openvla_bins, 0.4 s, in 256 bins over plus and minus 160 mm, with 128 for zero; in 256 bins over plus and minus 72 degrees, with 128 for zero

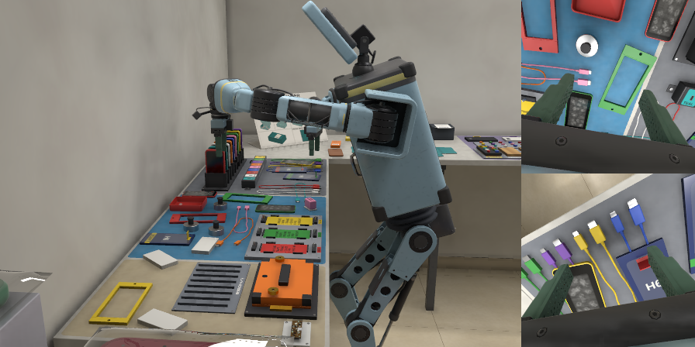R 245 -104 2403, 2 96 28, -35 27 -90, 87. L -141 -83 1912, 2 96 27, 12 -27 95, 76. Base. Camera 1486, -2 -96 -27

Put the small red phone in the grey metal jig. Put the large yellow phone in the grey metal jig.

128 128 128 128 128 128 202 128 128 128 128 128 128 176 177 80 128
